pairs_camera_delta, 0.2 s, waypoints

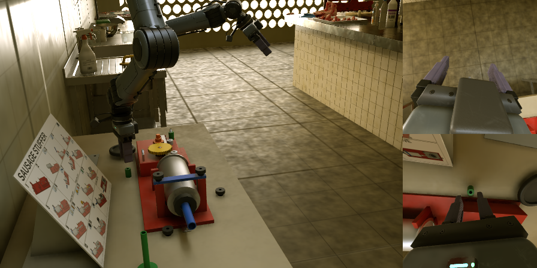R -251 75 1377, 4 93 36, -44 -31 84, 35. L 263 -346 1656, 67 68 29, -9 46 -88, 94. Base. Camera 643, -4 -93 -37

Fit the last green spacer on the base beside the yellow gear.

R: position x=+0 y=+2 z=+1 rotation rx=+0.1 ry=-0.1 rz=-0.1 | L: position x=+0 y=+0 z=+1 | base forward=+0 left=-1 turn_left=+0.0
